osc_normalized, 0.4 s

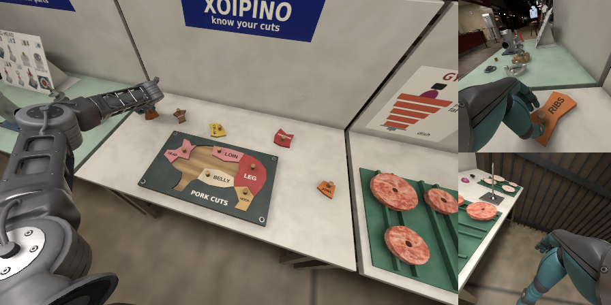R 360 -388 247, 15 12 -98, 21 -97 -9, 96, tips 15 -12 123, 21 106 124, 4 106 125, -13 107 122. L 431 832 45, 30 30 -90, 70 -72 0, 34, tips 15 -22 124, 24 -70 125, 7 -71 125, -10 -40 66. Base. Head 43 55. Camera 213 50 644, 42 40 -82, 69 -73 0

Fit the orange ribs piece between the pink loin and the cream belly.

[0.000, 0.000, 0.000, 0.000, 0.000, 0.000, -1.00, 0.000, 0.000, 0.000, 0.000, 0.000, 0.000, 0.000, 0.000, 0.000, 0.000, 0.000, 0.000, 0.045, 0.045, -0.070, 0.000, 0.000, 0.000, 0.57, 0.001, -0.028, 0.000, 0.000, 0.036, 0.000, 0.000, 0.026, 0.000, 0.000, 0.000, 0.000, 0.000, 0.000, 0.000, 0.000, 0.000]
